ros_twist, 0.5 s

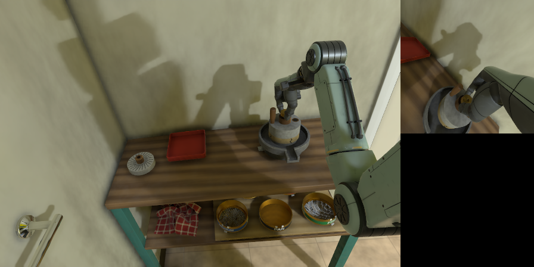R 438 -391 160, 0 0 -100, 79 -62 0, 10, tips 23 38 148, 21 79 150, 8 54 75, -13 52 67. Base. Camera 190 276 647, 55 -56 -62, -78 -61 -14

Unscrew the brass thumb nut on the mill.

twist: {linear: {x: 0.001, y: -0.001, z: 0.000}, angular: {x: 0.00, y: -0.01, z: 0.48}}
gripper: {position: 0.000}
thumb: {thumb_x: 0.000, thumb_y: 0.000, thumb_z: 0.000}
index: {index_x: 0.000, index_y: 0.000, index_z: 0.000}
middle: {middle_x: 0.000, middle_y: 0.000, middle_z: 0.000}
ring: {ring_x: 0.000, ring_y: 0.000, ring_z: 0.000}
cmd_vel: {linear: {x: 0.000, y: 0.000}, angular: {z: 0.000}}
